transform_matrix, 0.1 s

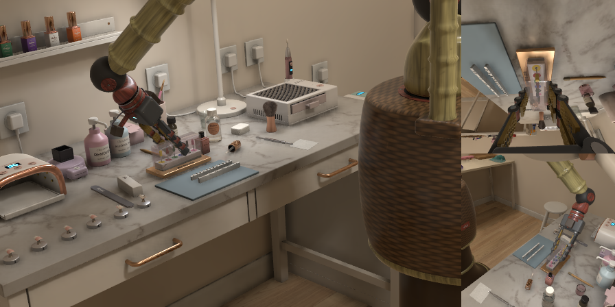R 705 34 57, -15 -58 -80, 97 -24 -1, 38. Camera -447 1439 676, 54 -77 -34, -83 -55 -7
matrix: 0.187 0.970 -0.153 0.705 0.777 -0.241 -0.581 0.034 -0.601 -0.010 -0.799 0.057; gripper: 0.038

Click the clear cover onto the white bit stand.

matrix: 0.187 0.971 -0.152 0.704 0.777 -0.241 -0.581 0.034 -0.601 -0.010 -0.800 0.047; gripper: 0.030
